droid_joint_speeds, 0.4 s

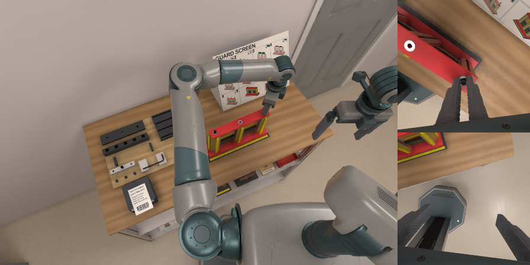R joints 108 47 -74 136 -60 100 -87, 380 -205 378, 0 0 -100, 0 -100 0, 128. L joints 98 11 -99 92 -82 82 148, 589 -33 209, 0 0 -100, 92 -38 0, 12. Torso joints 791. Base. Camera 24 229 1084, 46 3 -89, 1 -100 -3

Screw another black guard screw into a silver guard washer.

[0.00, 0.00, 0.00, 0.00, 0.00, 0.00, 0.00, 0.00, -0.06, 0.02, 0.09, 0.02, -0.07, 0.06, -2.08, 1.00, -0.001, 0.000, 0.000, 0.000]
